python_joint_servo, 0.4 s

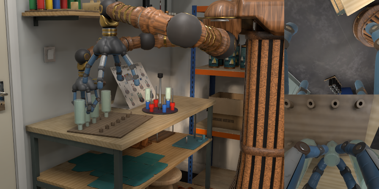R joints 5 90 -101 63 96 -83 18, 776 80 918, -4 -3 -100, 77 63 -5, 30, tips 0 -24 179, 25 0 179, 0 26 178, -25 0 179. L joints 84 97 -74 123 104 -99 131, 503 447 1135, 0 0 -100, 0 -100 0, 195, tips 0 110 179, 110 0 179, 0 -110 179, -110 0 179. Torso joints 304. Base. Camera -25 1847 1357, 27 -95 -18, -96 -27 0
right.servo_j([0.079, 1.569, -1.767, 1.097, 1.669, -1.440, 0.322])
right.gripper.move(0.030)
right.move_thumb(0.000, -0.024, 0.179)
right.move_index(0.025, 0.000, 0.179)
right.move_middle(0.000, 0.026, 0.178)
right.move_ring(-0.025, 0.000, 0.179)
left.servo_j([1.472, 1.685, -1.296, 2.146, 1.817, -1.735, 2.281])
left.gripper.move(0.195)
left.move_thumb(0.000, 0.110, 0.179)
left.move_index(0.110, 0.000, 0.179)
left.move_middle(0.000, -0.110, 0.179)
left.move_ring(-0.110, 0.000, 0.179)
torso.move(0.304)
base.move(0.000, 0.000, 0.000)

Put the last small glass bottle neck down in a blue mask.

right.servo_j([0.083, 1.572, -1.764, 1.104, 1.670, -1.443, 0.325])
right.gripper.move(0.016)
right.move_thumb(0.000, -0.014, 0.174)
right.move_index(0.010, 0.000, 0.171)
right.move_middle(0.000, 0.012, 0.172)
right.move_ring(-0.009, 0.000, 0.171)
